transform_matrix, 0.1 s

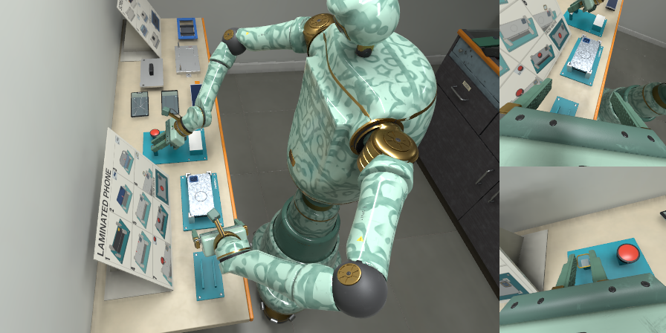R 586 -228 58, 79 0 -61, 0 -100 0, 24. L 408 198 161, 12 -73 -67, -99 -16 -1, 110. Base. Camera 456 679 1035, -16 -61 -78, -98 17 7
right matrix: 0.609 0.002 0.793 0.586 0.004 -1.000 -0.001 -0.228 0.793 0.003 -0.609 0.058; gripper: 0.024
left matrix: 0.097 -0.987 0.124 0.408 -0.663 -0.158 -0.732 0.198 0.743 -0.011 -0.670 0.161; gripper: 0.110
base: 0.000 0.000 0.000

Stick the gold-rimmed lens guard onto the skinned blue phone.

right matrix: 0.609 0.002 0.793 0.586 0.004 -1.000 0.000 -0.228 0.793 0.003 -0.609 0.073; gripper: 0.019
left matrix: 0.097 -0.988 0.123 0.408 -0.661 -0.157 -0.733 0.199 0.744 -0.010 -0.668 0.161
